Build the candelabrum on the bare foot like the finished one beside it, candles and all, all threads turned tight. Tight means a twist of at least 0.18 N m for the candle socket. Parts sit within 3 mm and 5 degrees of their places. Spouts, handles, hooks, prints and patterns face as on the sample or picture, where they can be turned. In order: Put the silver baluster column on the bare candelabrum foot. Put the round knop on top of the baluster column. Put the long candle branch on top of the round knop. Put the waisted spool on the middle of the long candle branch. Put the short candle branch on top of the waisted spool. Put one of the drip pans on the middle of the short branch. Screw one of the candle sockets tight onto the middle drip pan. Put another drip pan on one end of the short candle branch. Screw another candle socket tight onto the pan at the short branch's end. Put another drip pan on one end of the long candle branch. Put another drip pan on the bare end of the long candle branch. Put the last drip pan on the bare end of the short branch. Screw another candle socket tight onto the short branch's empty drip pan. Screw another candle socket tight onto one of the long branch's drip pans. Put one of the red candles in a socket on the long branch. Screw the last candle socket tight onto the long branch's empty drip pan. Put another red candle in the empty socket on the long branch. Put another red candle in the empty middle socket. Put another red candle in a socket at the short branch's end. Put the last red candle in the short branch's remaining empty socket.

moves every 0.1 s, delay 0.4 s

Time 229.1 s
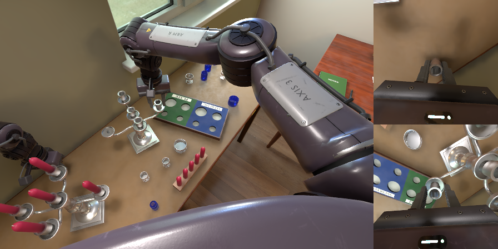C556 R469632366500600500401500484039e526544321 L369672313500600500400500492026e372556253

R538507457499454500500 L517442506499491500500
R536512457499454500500 L519444508499491500500
R535517457499454500500 L523446511500490500500e505477510
R534519459500454500500 L528449513500490500500e509465515
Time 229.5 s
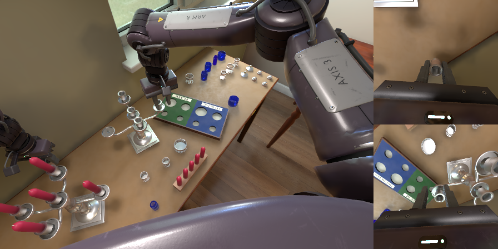C556 R479627354500600501420501441035e543533324 L373650315500600501402500481026e369548247

R534522460500454500500 L535456516499491500500e513467522
R533526462500454500500e520507499 L544467520499491500500e518474529
R528527468500459500500e514510500 L549484522500491500500e521481534
R521525475499467500500e508511501 L551501524500490500500e522491537
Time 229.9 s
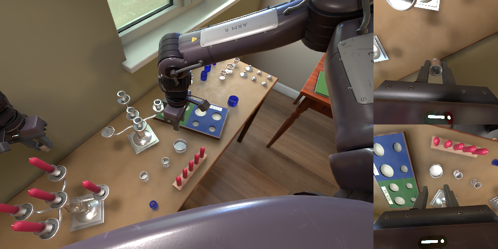C556 R494634336500600501478500403035e559530323 L382626320500600500406500467026e371538249

R513517484499478500500e505511501 L551514524500490499500e523502539
R506507493500490500500e503507501 L548521522500491499500
R502501498e500502500 L541520518501493500500
Re498501500 L532514514501494500500
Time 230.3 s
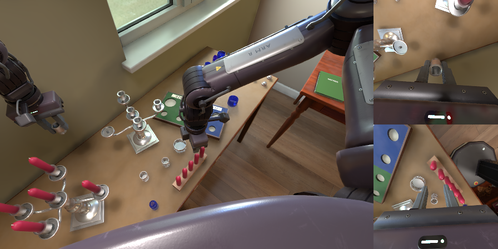C556 R505646322500600500538500407035e566533322 L402618330499600500411499454026e378529263

R500499498 L520507508
L508501503501499499500
hold
hold
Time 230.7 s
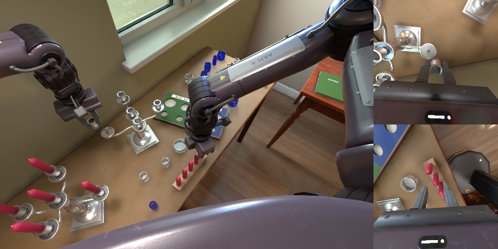C556 R507648320500600500546500411035e567535322 L420627338499600499417499444026e388532276

L500499499
L501499499
hold
R501500500
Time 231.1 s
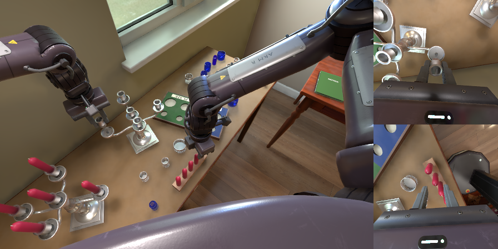C556 R507647320500600500546500411035e567535322 L422627339500600500418500443026e389533277

R500499500
R500499500
hold
hold
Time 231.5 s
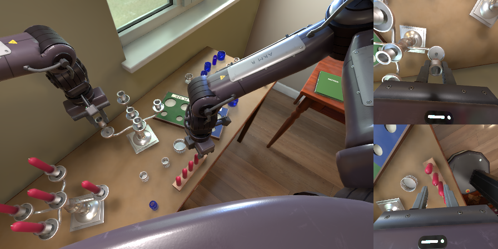C556 R507648320500600500546500411035e567535322 L422627339500600500418500443026e389533277

R501511499e499514502 L503506495
R501522499e499526504 L505513492500500501500
R501526499e496525504 L503514494
R501526499500500500500e496526503 L502512497
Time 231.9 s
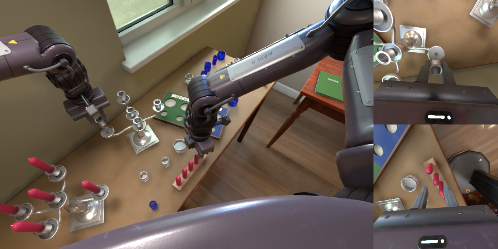C556 R507647320500600500546500411035e567535322 L422627339500600500418500443026e389533277

R501522498e500526502 L500512498
R501515499e501517500 L500509499
R501507499e500508500 L501505498
hold
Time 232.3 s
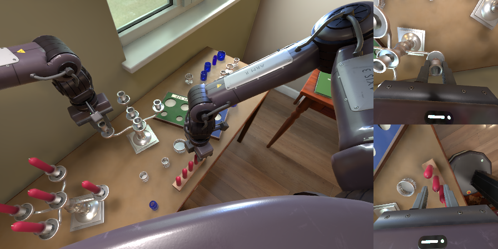C556 R507659320500600500546500411035e567546324 L423634337499600500418499443026e389536278

hold
R500499499500500500465
hold
hold
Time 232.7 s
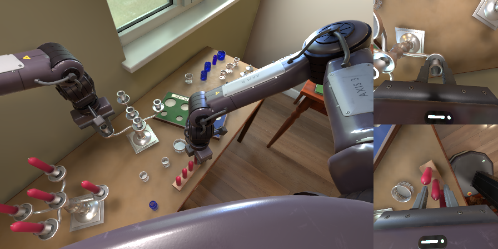C556 R507662320500600500546500411035e567549324 L423636337499600500418499443026e389537278

hold
hold
hold
hold
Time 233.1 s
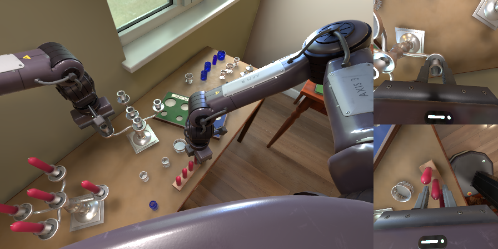C556 R507662320500600500546500411018e567549324 L423636337499600500418500443026e389537278

hold
L500500499
L500501499
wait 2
L500501499500523500500
L500501499500546500500e506491504
L500501499500554500500
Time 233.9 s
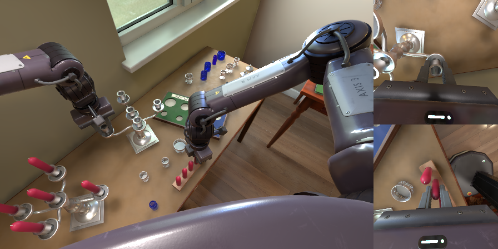C556 R507662320500600500546500411017e567549324 L423636337499600500418500443026e389537278

L500501499500555500500
L500501499500555500500e504498503
L500501499500555500500
L500501499500555500500e502501502
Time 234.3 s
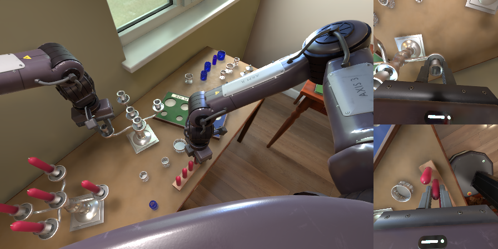C556 R507663320500600500546500411017e567550324 L423636337500600500401500484026e390534279

L500501499500555500500
L500501499500554500500e501503502
L500501499500554500500e500505502
L500501499500555500500
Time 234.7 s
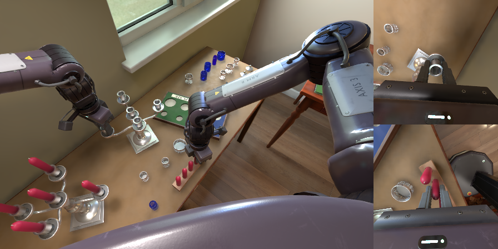C556 R507663320500600500546500411017e567550324 L423636337500600500421500562026e391532279

L500500499500555500500e503501503
L500500499500555500500e501504502
L500500499500555500500e501503502
L500500499500555500500
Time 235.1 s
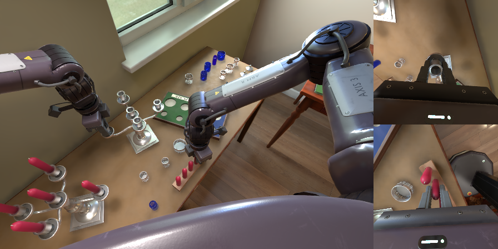C556 R507663320500600500546500411017e567550324 L423636337500600500492500600026e391532279

L500500499500554500500e502504503
L500500499500554500500
L500500499500555500500e502504503
L500500499500555500500
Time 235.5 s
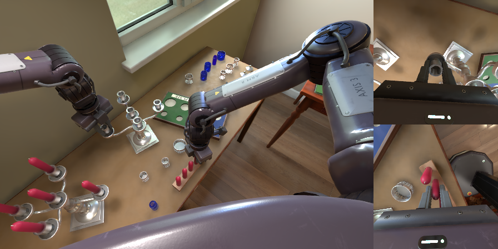C556 R507663320500600500546500411017e567550324 L423636337500600500569500573026e391532279

L500500499500554500500e503501503
L500500499500554500500
L500500499500554500500e503501503
L501500499500555500500e502503503
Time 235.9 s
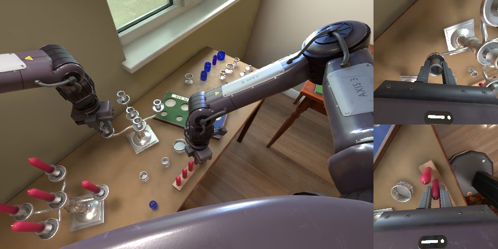C556 R507663320500600500546500411017e567550324 L423636337500600500600500498026e391533279

L501500499500555500500e502503503
L501500499500555500500
L500500499500555500500e503501503
L500500499500555500500
